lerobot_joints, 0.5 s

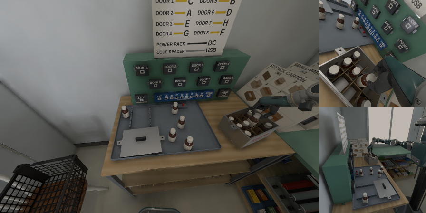R joints 68 75 -59 64 109 -73 -54, 540 -512 152, -1 -1 -100, 79 61 -1, 11, tips 15 28 124, 15 64 125, 7 45 62, -10 43 56, -22 42 51. Torso joints 673. Base. Camera 135 -3 579, 73 3 -69, 4 -100 0
{"j1.pos": 67.8, "j2.pos": 75.1, "j3.pos": -59.3, "j4.pos": 63.9, "j5.pos": 109.5, "j6.pos": -73.0, "j7.pos": -53.8, "grip.pos": 12, "thumb_x.pos": 14.7, "thumb_y.pos": 28.1, "thumb_z.pos": 124.0, "index_x.pos": 15.1, "index_y.pos": 64.4, "index_z.pos": 124.9, "middle_x.pos": 6.6, "middle_y.pos": 44.7, "middle_z.pos": 62.3, "ring_x.pos": -9.8, "ring_y.pos": 43.1, "ring_z.pos": 56.2, "little_x.pos": -21.9, "little_y.pos": 41.9, "little_z.pos": 51.2, "t1.pos": 672.5, "forward.pos": 0.0, "left.pos": 0.0, "turn_left.pos": 0.0}

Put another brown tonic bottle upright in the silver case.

{"j1.pos": 61.9, "j2.pos": 74.8, "j3.pos": -59.6, "j4.pos": 63.4, "j5.pos": 111.7, "j6.pos": -67.6, "j7.pos": -57.1, "grip.pos": 0, "thumb_x.pos": 17.0, "thumb_y.pos": 47.6, "thumb_z.pos": 118.0, "index_x.pos": 18.2, "index_y.pos": 44.7, "index_z.pos": 118.2, "middle_x.pos": 6.6, "middle_y.pos": 44.8, "middle_z.pos": 62.3, "ring_x.pos": -9.9, "ring_y.pos": 43.3, "ring_z.pos": 56.1, "little_x.pos": -21.6, "little_y.pos": 41.9, "little_z.pos": 51.2, "t1.pos": 672.6, "forward.pos": 0.1, "left.pos": 0.1, "turn_left.pos": 0.0}
